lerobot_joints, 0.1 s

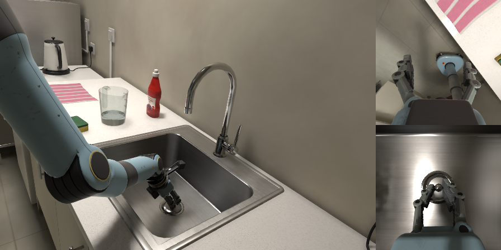R joints -6 32 70 12 -43 -136, 382 -569 27, 38 -34 -86, -67 -75 0, 20. L joints 53 0 62 0 -115 0, 614 241 355, 0 0 -100, 0 -100 0, 104. Torso joints 601. Camera -368 -638 687, 91 6 -42, 13 -98 13
{"right_j1.pos": -5.7, "right_j2.pos": 31.5, "right_j3.pos": 70.1, "right_j4.pos": 12.0, "right_j5.pos": -42.7, "right_j6.pos": -136.1, "right_grip.pos": 19, "left_j1.pos": 53.0, "left_j2.pos": -0.1, "left_j3.pos": 61.8, "left_j4.pos": -0.1, "left_j5.pos": -114.5, "left_j6.pos": 0.0, "left_grip.pos": 100, "t1.pos": 601.2}

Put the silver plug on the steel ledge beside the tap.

{"right_j1.pos": -5.9, "right_j2.pos": 31.8, "right_j3.pos": 71.2, "right_j4.pos": 12.0, "right_j5.pos": -43.6, "right_j6.pos": -135.8, "right_grip.pos": 0, "left_j1.pos": 53.0, "left_j2.pos": 0.0, "left_j3.pos": 61.8, "left_j4.pos": 0.0, "left_j5.pos": -114.5, "left_j6.pos": 0.0, "left_grip.pos": 100, "t1.pos": 601.2}
